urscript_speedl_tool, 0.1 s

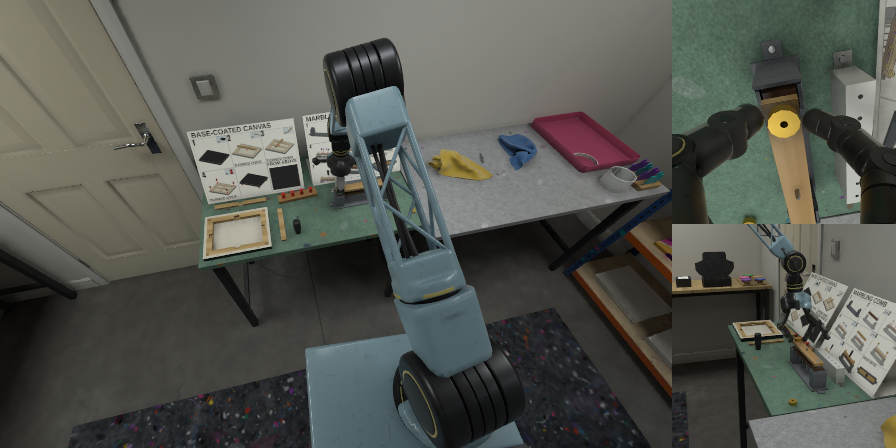R 17 841 835, 0 100 7, 0 -7 100, 32, tips 0 -29 175, 30 107 170, 0 26 178, -30 107 170. Camera 954, 0 80 60, 100 0 0

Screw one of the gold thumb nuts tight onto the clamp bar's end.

speedl(in_tool([-0.006, -0.001, -0.004, 0.00, 0.05, -0.99]), a=5)
rq_move(199)
set_thumb([0.000, 0.000, 0.000])
set_index([0.000, 0.033, -0.026])
set_middle([0.000, 0.000, 0.000])
set_ring([0.000, 0.013, -0.011])
